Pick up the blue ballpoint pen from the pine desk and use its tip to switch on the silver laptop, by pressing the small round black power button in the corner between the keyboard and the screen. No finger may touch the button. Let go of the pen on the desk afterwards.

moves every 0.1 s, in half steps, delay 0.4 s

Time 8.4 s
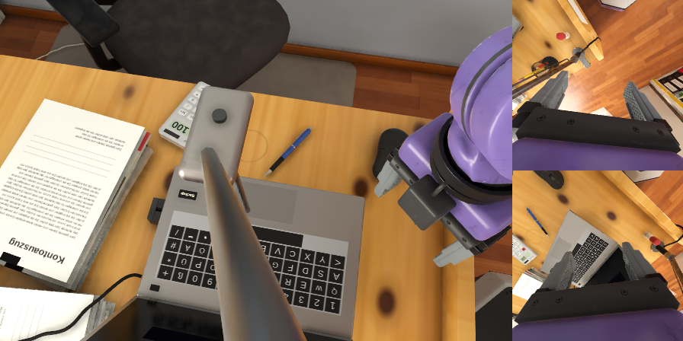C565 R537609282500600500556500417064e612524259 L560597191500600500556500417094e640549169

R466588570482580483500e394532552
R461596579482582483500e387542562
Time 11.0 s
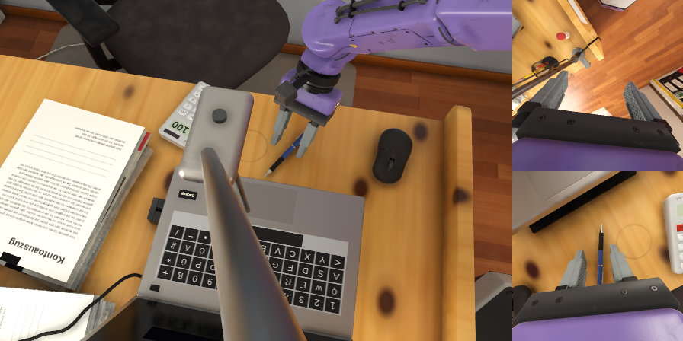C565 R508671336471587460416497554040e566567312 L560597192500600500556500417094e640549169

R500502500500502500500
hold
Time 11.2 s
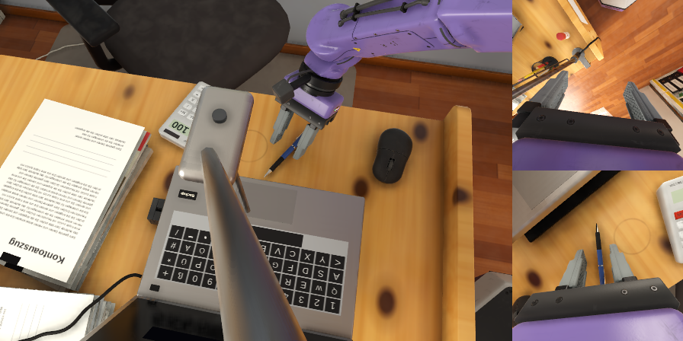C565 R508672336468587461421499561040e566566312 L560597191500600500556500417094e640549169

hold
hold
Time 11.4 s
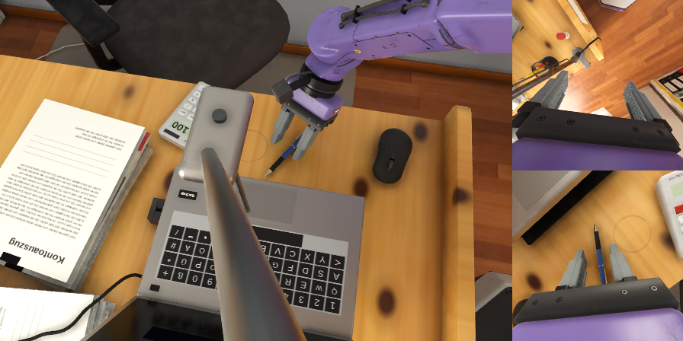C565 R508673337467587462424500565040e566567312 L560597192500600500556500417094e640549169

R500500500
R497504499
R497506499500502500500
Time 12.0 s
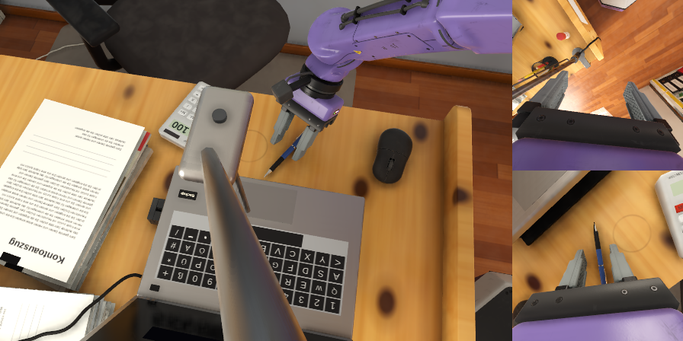C565 R508673337467587462425500566040e566567312 L560597192500600500556500417094e640549169

R500514500
R500514500
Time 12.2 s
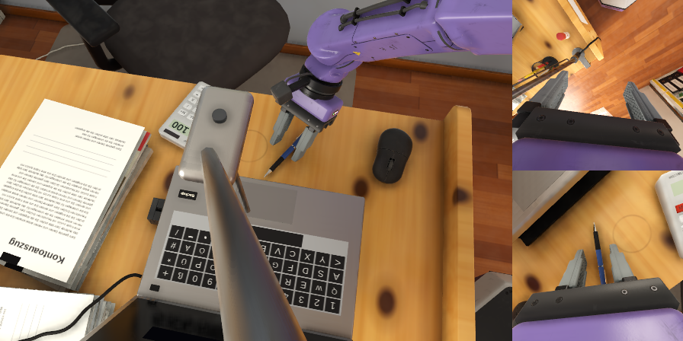C565 R507674336467587462425500566040e565567313 L560597192500600500556500417094e640549169

R502514499
R502514499
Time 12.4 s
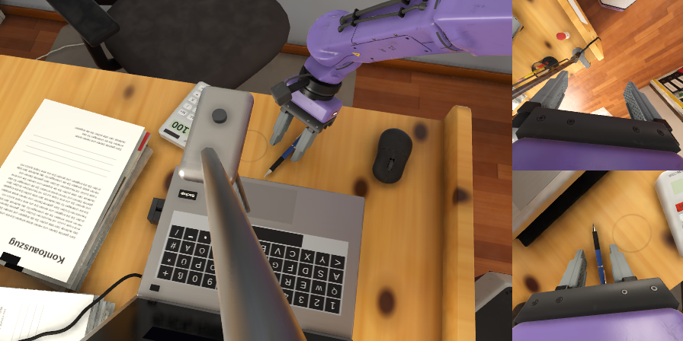C565 R507675337467587462425500566040e565568313 L560597192500600500556500417094e640549169

R500514500
R500514500
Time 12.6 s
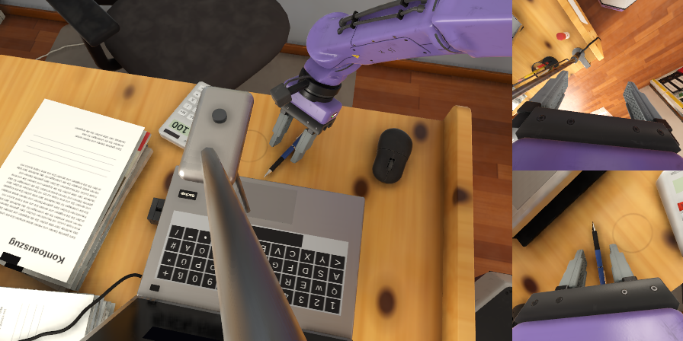C565 R507676337467587462425500566040e565569313 L560597192500600500556500417094e640549169

R500514500
R500514500
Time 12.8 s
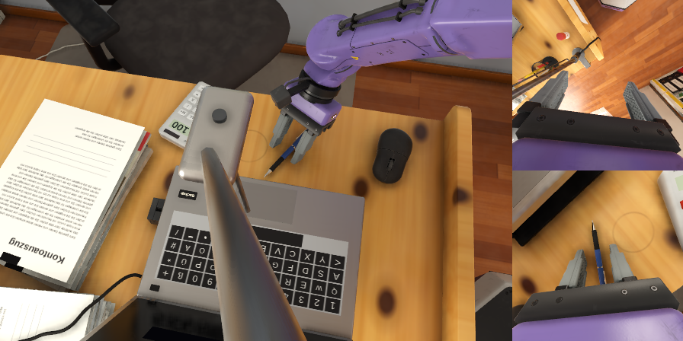C565 R507677337467587462425500566040e565569313 L560597192500600500556500417094e640549169

R500514500
R500500500
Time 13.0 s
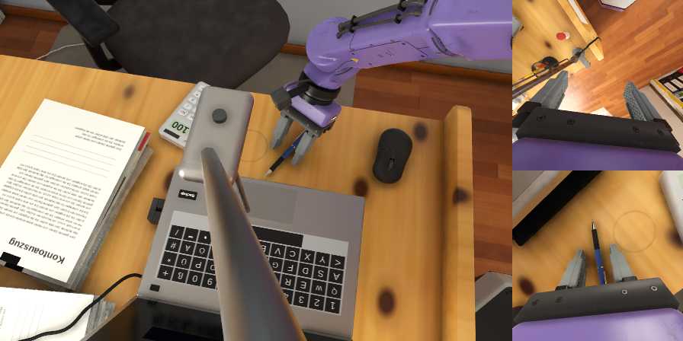C565 R507678336467586462425500566040e565570314 L560597192500600500556500417094e640549169

hold
hold
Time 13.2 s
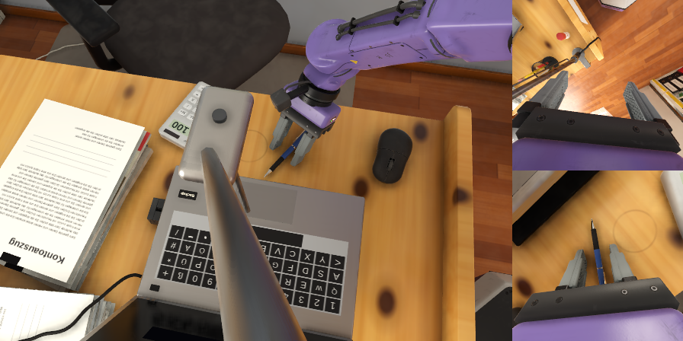C565 R507679337467586462425500566040e565571314 L560597191500600500556500417094e640549169

hold
hold
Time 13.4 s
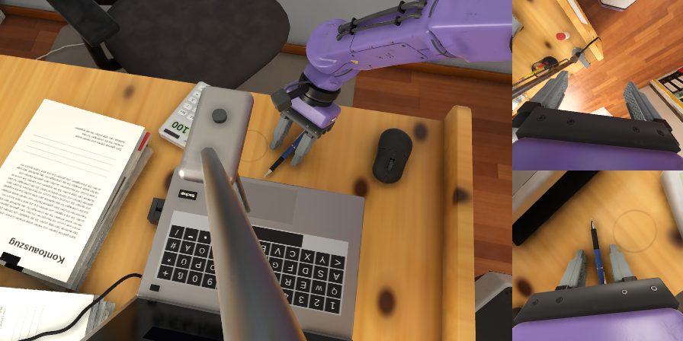C565 R507679337467586462425500566040e565571314 L560596191500600500556500417094e640549169

hold
hold
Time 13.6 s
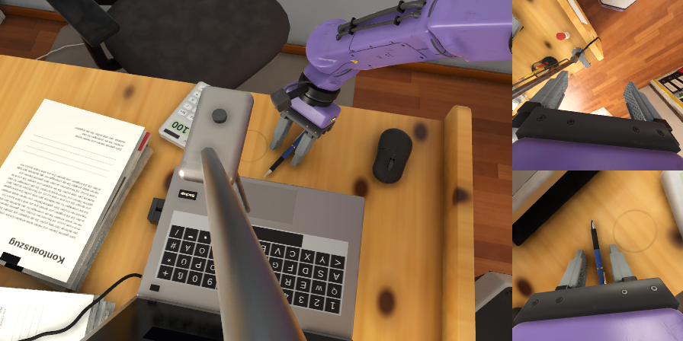C565 R507679337467586462425500566040e565571314 L560597191500600500556500417094e640549169

R500498500
hold
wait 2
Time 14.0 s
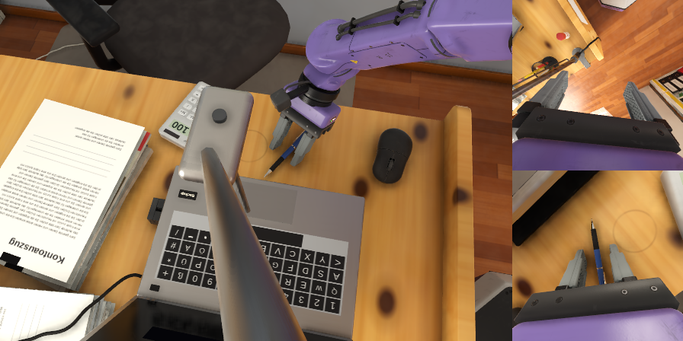C565 R507679337467587462425500566040e565571314 L560597191500600500556500417094e640549169

hold
R502500499500500500460
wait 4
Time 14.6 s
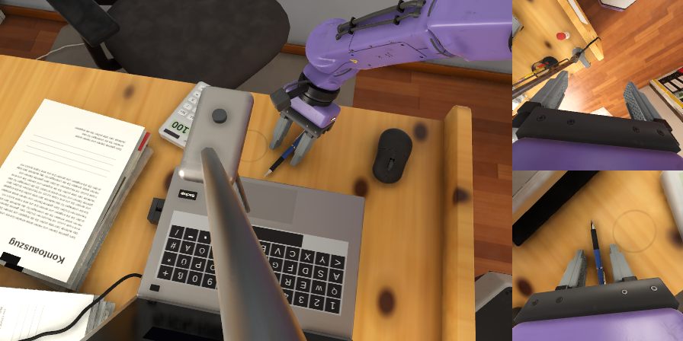C565 R507679337467587462425500566040e565571314 L560597192500600500556500417094e640549169

hold
hold
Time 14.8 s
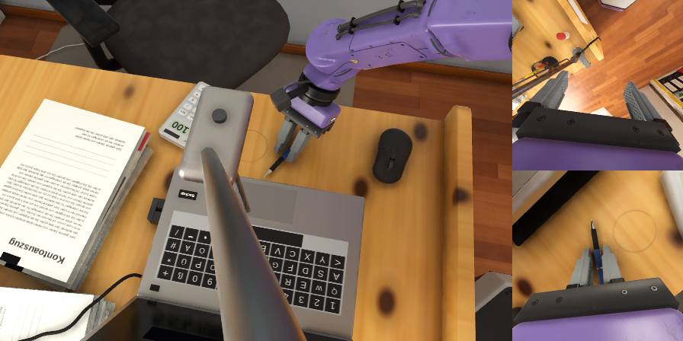C565 R507679337467587462425500566009e565571314 L560597192500600500556500417094e640549169

hold
R500494500
R500488500
R500474500
R500458500
R499450498
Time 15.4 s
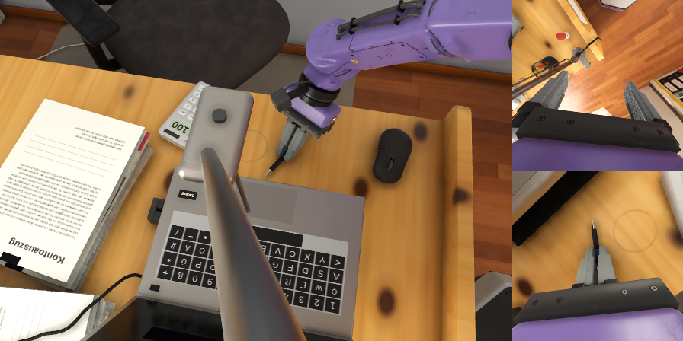C565 R507679337467587462425500566009e565571314 L560597192500600500556500417094e640549169

R502450499
R502460499
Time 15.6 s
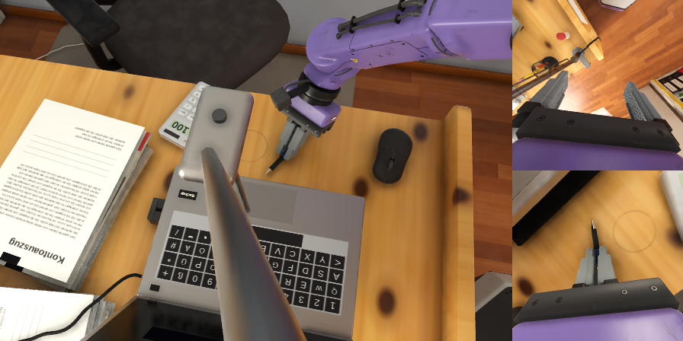C565 R507678337467587462425500566009e565570314 L560597192500600500556500417094e640549169

hold
R500488500
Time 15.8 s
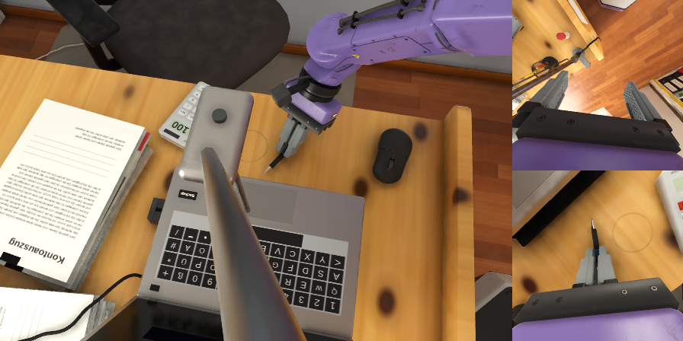C565 R507675337467586462425500566009e566569314 L560597192500600500556500417094e640549169

hold
hold
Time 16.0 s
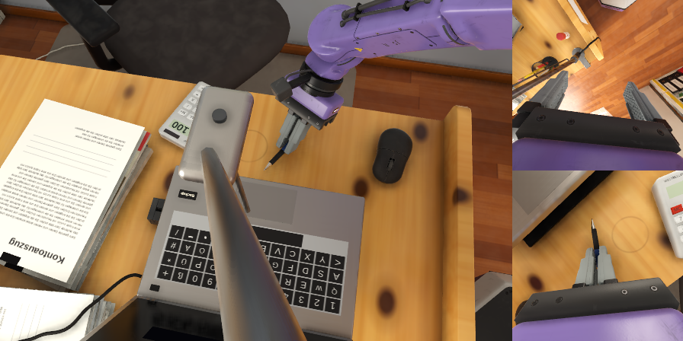C565 R507671337467587463425500566009e566566313 L560597191500600500556500417094e640549169

hold
hold
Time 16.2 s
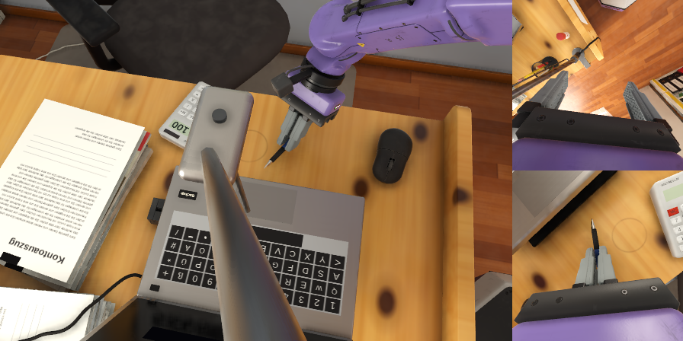C565 R508669337467587462425500566009e567564312 L560597191500600500556500417094e640549169

hold
R500480500504492509500
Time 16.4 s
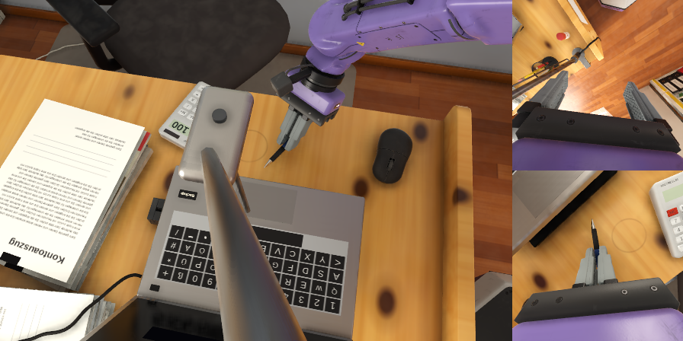C565 R507669337467587462425500566009e567564312 L560597192500600500556500417094e640549169

R497458499507480517500
R494440496515466531500e516456491
R490432491519454542500e521450493
R483438485525448550500e522454495
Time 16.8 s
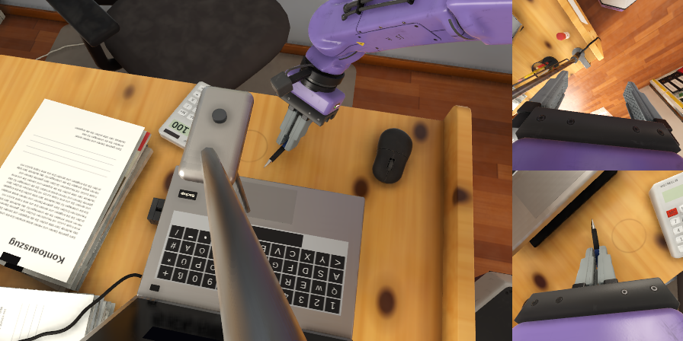C565 R507669336467587462425500566009e567563312 L560597192500600500556500417094e640549169

R476446479527446554500
R472456473529448555500
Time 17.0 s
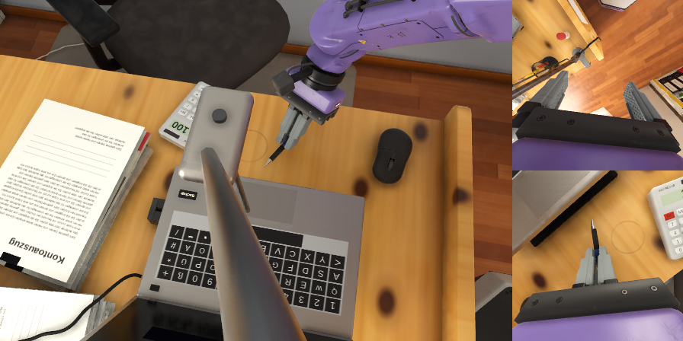C565 R507667336465586462423497564009e567562312 L560597192500600500556500417094e640549169

R467464466532450556500
R462470460534452555500
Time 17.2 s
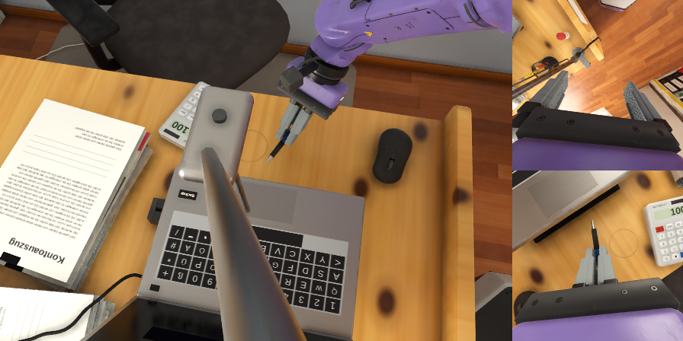C565 R506662336461584462417487555009e569558311 L560597192500600500556500417094e640549169

R457472453535454555500e511484500
R450474447537458554500e505488496
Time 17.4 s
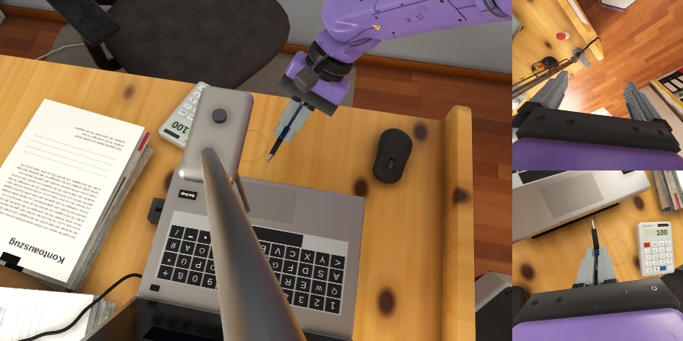C565 R505657335455581462414471541009e571554311 L560597191500600500556500417094e640549169

R448476441539460553500e501492491
R444478437541462552500
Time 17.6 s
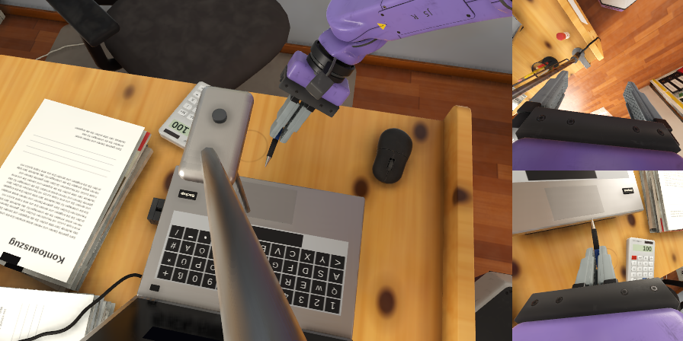C565 R502654332449577462414456527009e572552311 L560597192500600500556500417094e640549169

R441478431543462552500
R437478424545462551500
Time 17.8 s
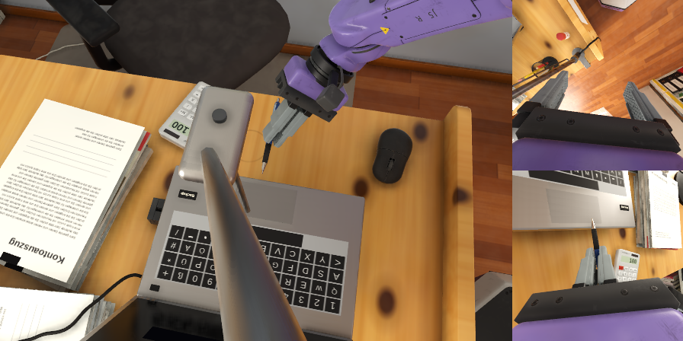C565 R499652329443572462419442511009e573551312 L560597192500600500556500417094e640549169

R432478418549462551500e483508470
R426478409554462551500e477512455
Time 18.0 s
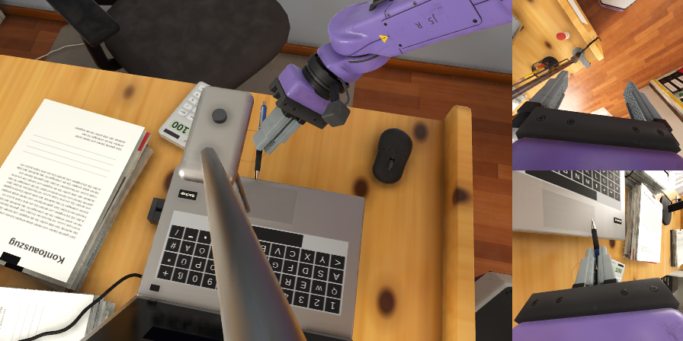C565 R495650325437568462428431497009e573550311 L560597192500600500556500417094e640549169

R420478401555462551500e471518440
R415478392559460549500e468524427
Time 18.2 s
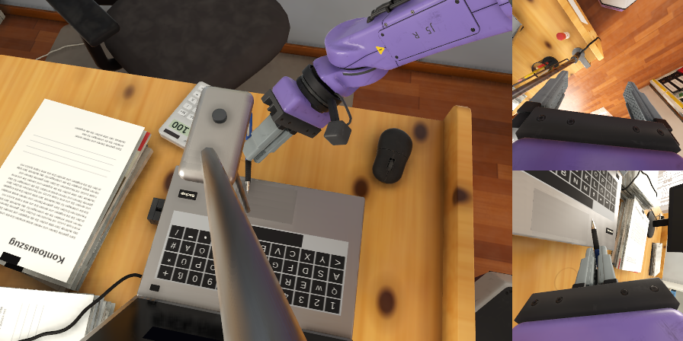C565 R491649320432563463439423482009e573550310 L560597192500600500556500417094e640549169

R411480389563460548500e465530415
R410482386567460546500e466536406
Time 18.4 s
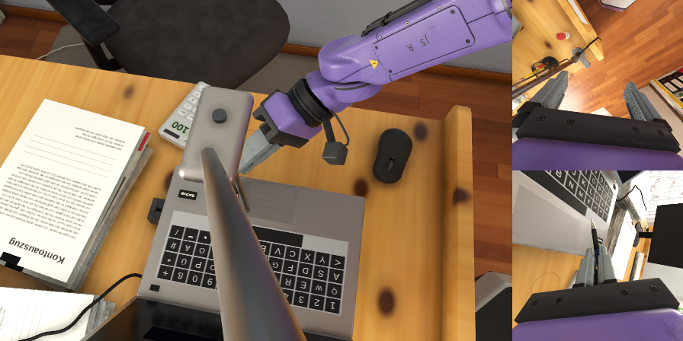C565 R485647314427558463452419467009e572550309 L560597192500600500556500417094e640549169

R412486387568460544500e470542400
R425492397563464537500e473546407
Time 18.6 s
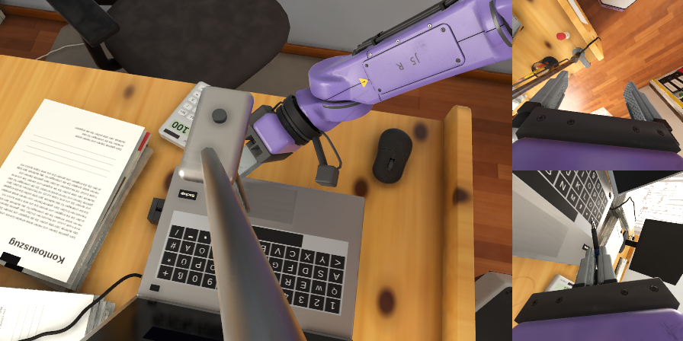C565 R479645307424553464467419451009e570551305 L560597192500600500556500417094e640549169

R438500413555468529500e480546420
R457506438543476521500
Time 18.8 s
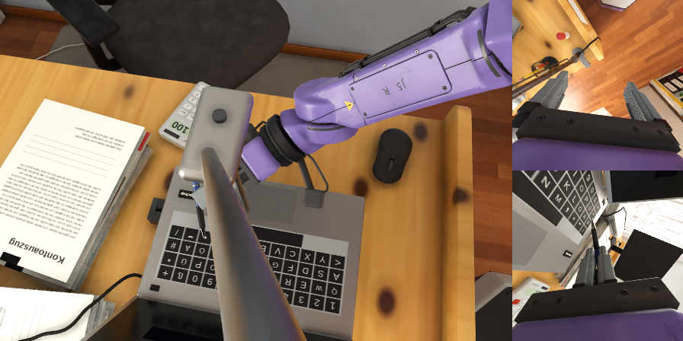C565 R473644299421549464483425436009e568553299 L560597191500600500556500417094e640549169

R473510459530482516500
R487510479519488509500
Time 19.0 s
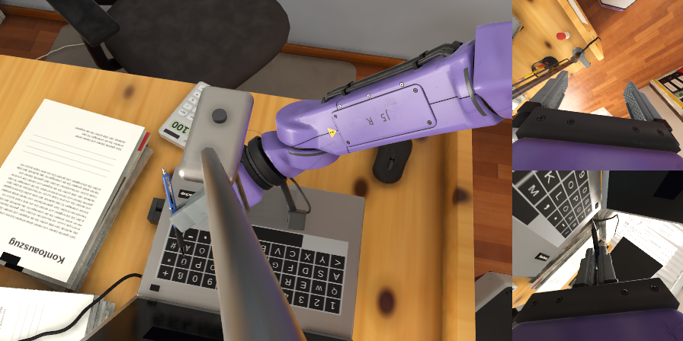C565 R465643291419546464499437422009e565556291 L560597192500600500556500417094e640549169

R494506490
hold
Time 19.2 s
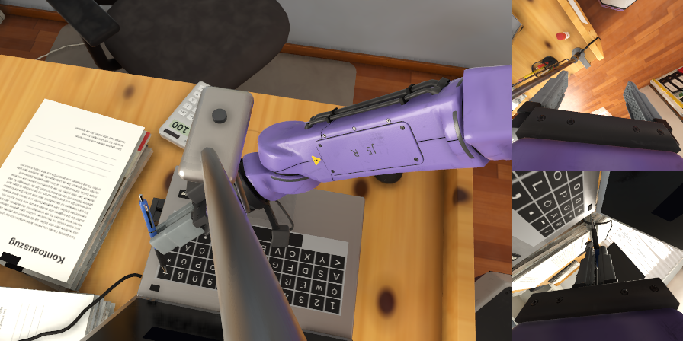C565 R460642283419545464511451414009e563560285 L560597191500600500556500417094e640549169

hold
hold
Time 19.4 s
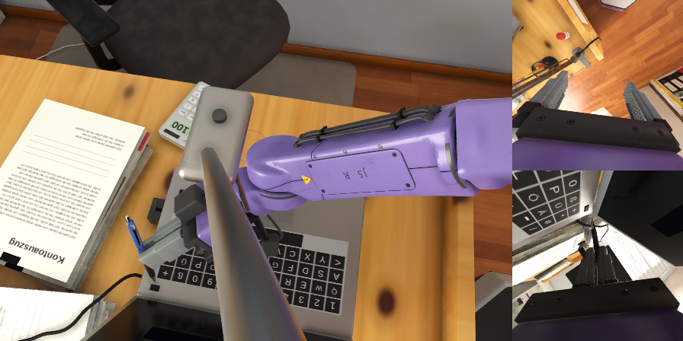C565 R457643279419545464518460410009e562562281 L560597191500600500556500417094e640549169

hold
R501502502
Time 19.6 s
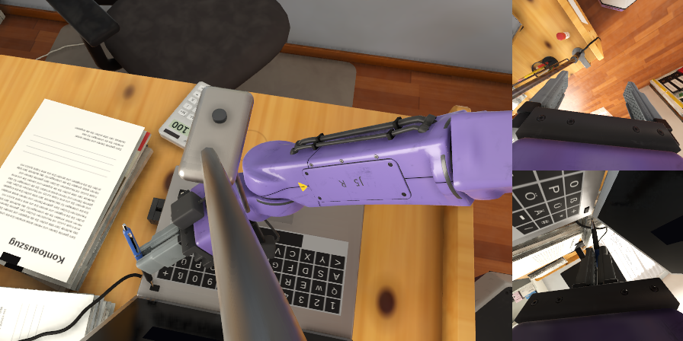C565 R457644278419545463521464409009e562564280 L560597191500600500556500417094e640549169

R499504503
R499508503
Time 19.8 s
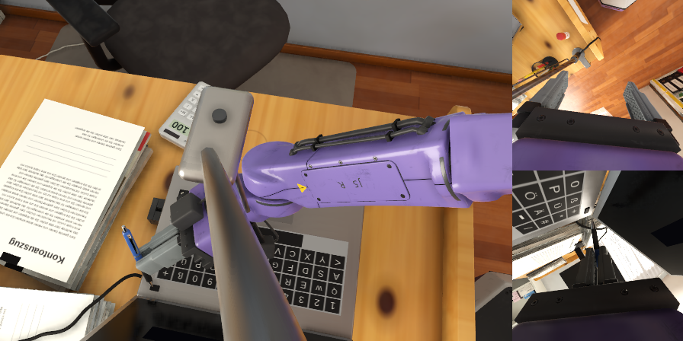C565 R456644278419545463522464409009e562564280 L560597191500600500556500417094e640549169

R498510501
R500512500
R500512500
R500510500
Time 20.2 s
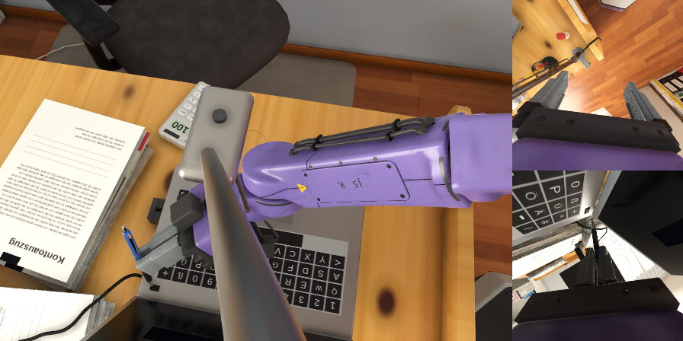C565 R456644278419545463522464409009e562564280 L560597191500600500556500417094e640549169

R500510500
R500508500
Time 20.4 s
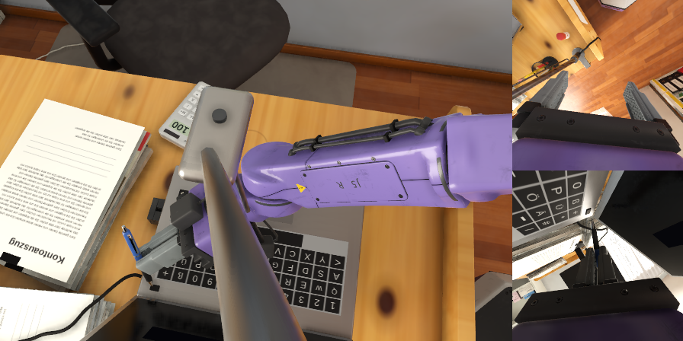C565 R456645278419545463522464409009e561565280 L560597192500600500556500417094e640549169

R502508499
R502506499
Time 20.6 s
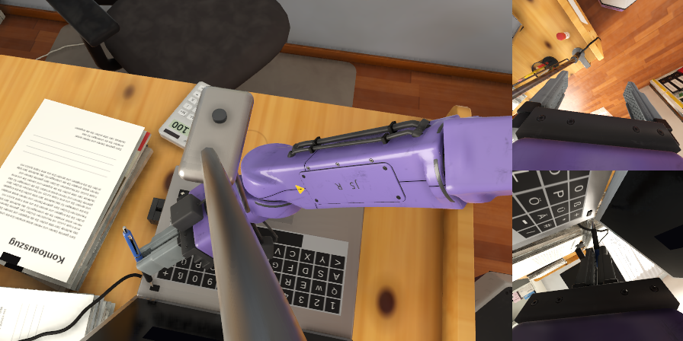C565 R456646278419545463521464409009e561566280 L560597192500600500556500417094e640549169

R502506499
R500506500
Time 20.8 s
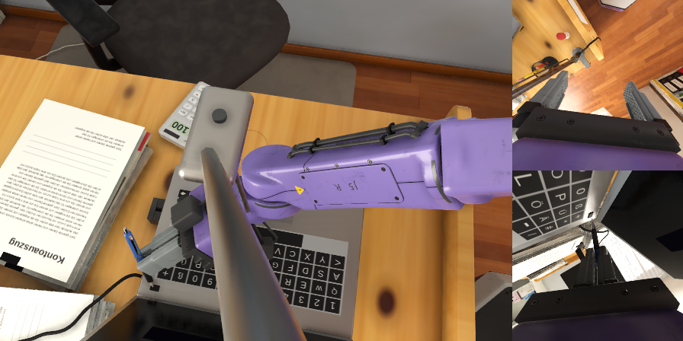C565 R456647278419545463521464409009e561566280 L560597192500600500556500417094e640549169

R500508500
R500508500
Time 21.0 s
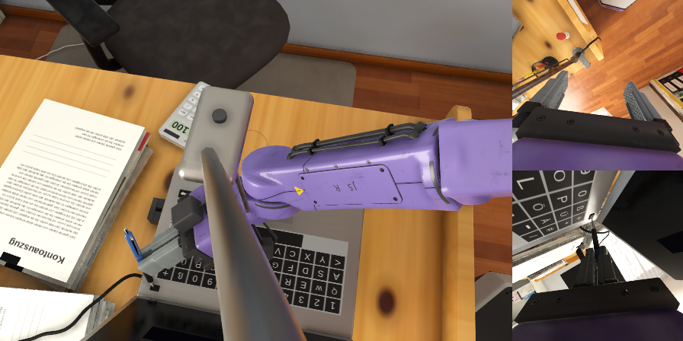C565 R456647278419545463521464409009e561567280 L560597192500600500556500417094e640549169

R500500500
hold
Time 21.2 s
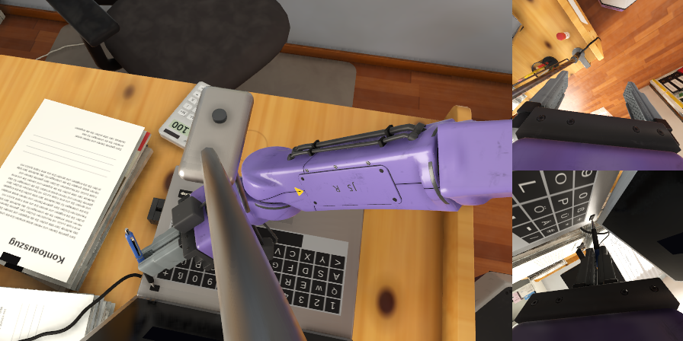C565 R456648278419545463522464409009e561567280 L560597192500600500556500417094e640549169

hold
hold
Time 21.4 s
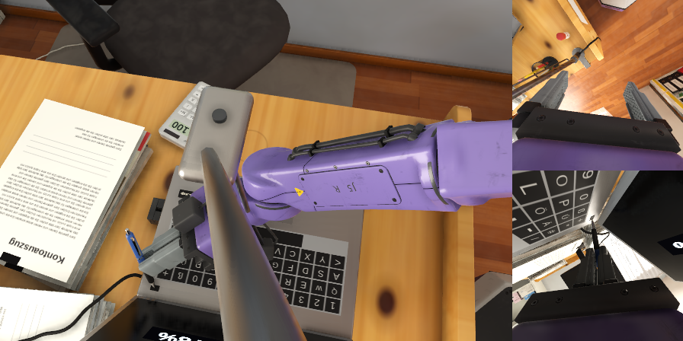C565 R456648278418545463522464409009e561567280 L560597191500600500556500417094e640549169

hold
hold
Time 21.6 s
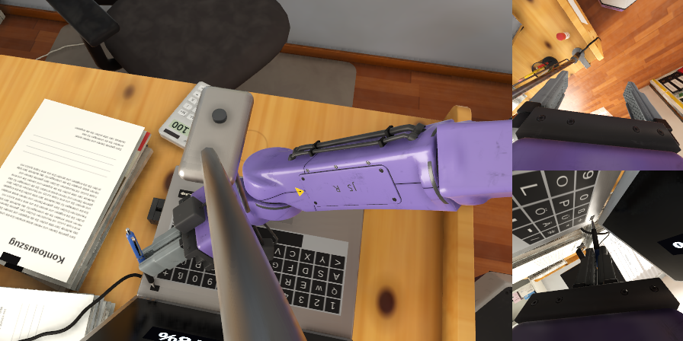C565 R456648278418544463522464409009e560568281 L560597192500600500556500417094e640549169

R500492500
R500482500
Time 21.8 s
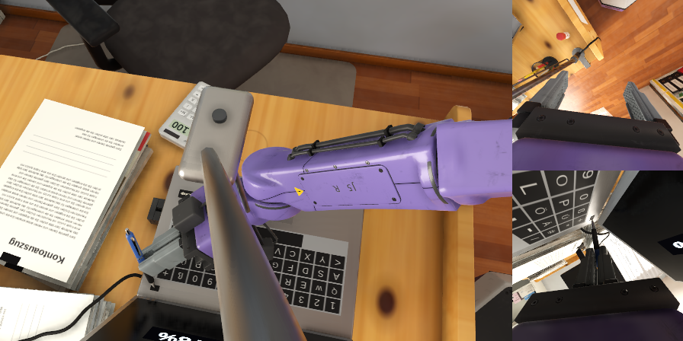C565 R456648278419545463522464409009e561567281 L560597191500600500556500417094e640549169

R500468500
R500462500
R500468500
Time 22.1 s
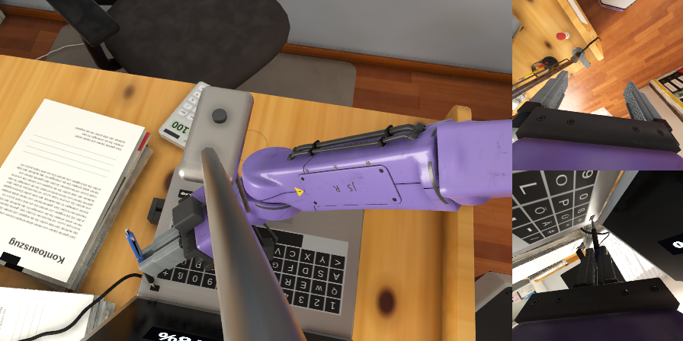C565 R456648278419545463522464409009e561567280 L560597191500600500556500417094e640549169

hold
hold
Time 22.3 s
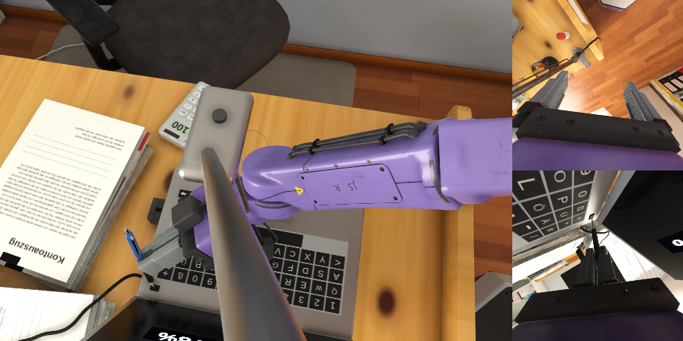C565 R456647279419545463521464409009e561566280 L560597192500600500556500417094e640549169

R500496500
hold
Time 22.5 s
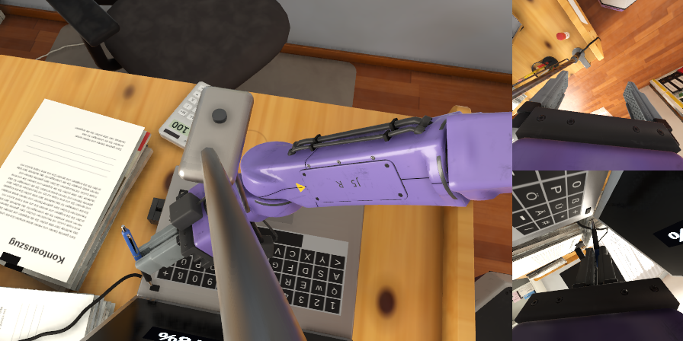C565 R456644278419545463521464409009e562564280 L560597192500600500556500417094e640549169

R502498499
R503498501497502499500
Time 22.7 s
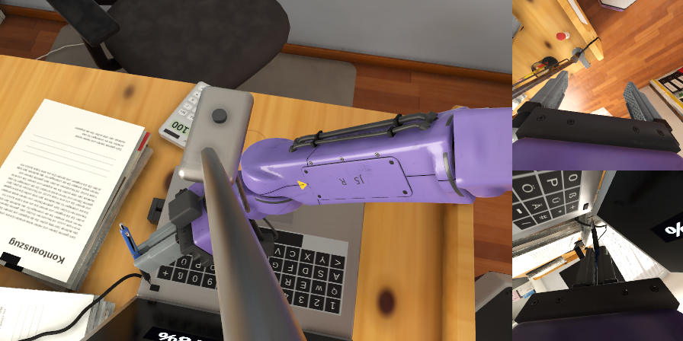C565 R456642278419545463522464409009e562563280 L560597191500600500556500417094e640549169

R506500508490506496500
R511498521477514492500
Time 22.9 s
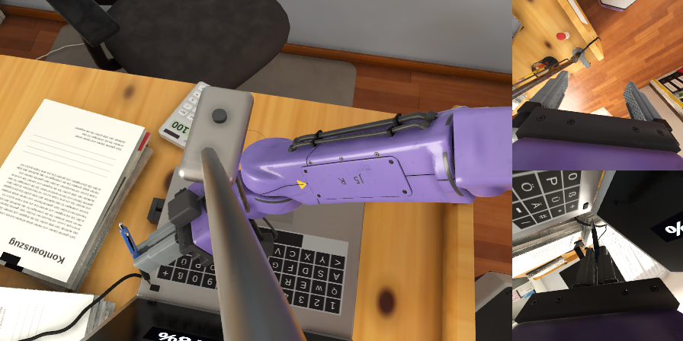C565 R456642279419545463521464409009e562563280 L560597192500600500556500417094e640549169

R528498553459524484500
R546496585443532478500
R562496613435534473500e522462601
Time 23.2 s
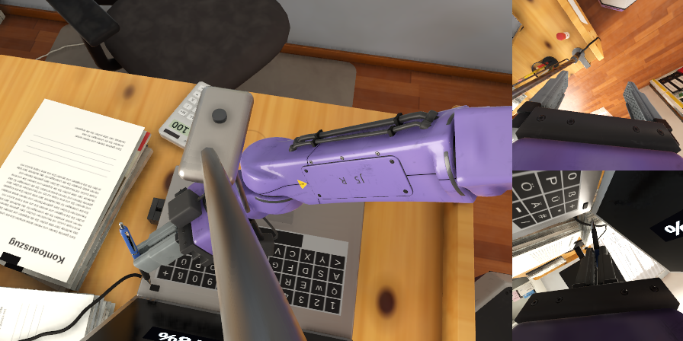C565 R456642279419545463521464409009e562563280 L560597192500600500556500417094e640549169

R571498624432536467500
R577502629434534465500
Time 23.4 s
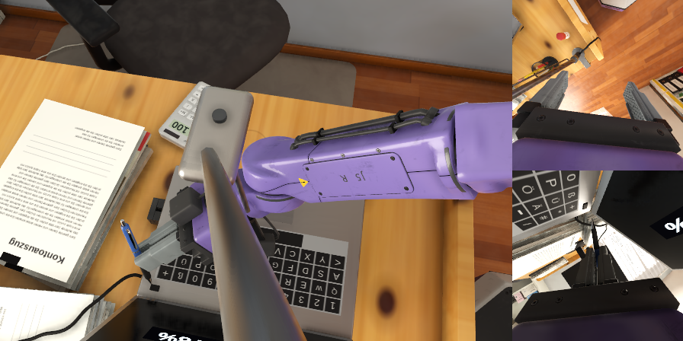C565 R456642279419545463520462410009e562562282 L560597191500600500556500417094e640549169

R580506627434534460500
R583510624437534457500
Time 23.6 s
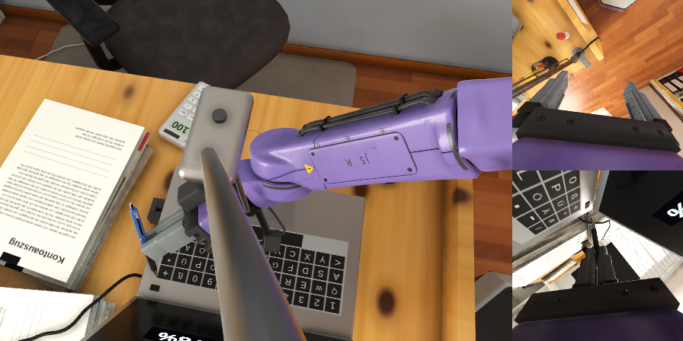C565 R459642285418544464509448415009e563560287 L560597191500600500556500417094e640549169

R582510620439534456500e537484575
R579514613442534453500e531488559
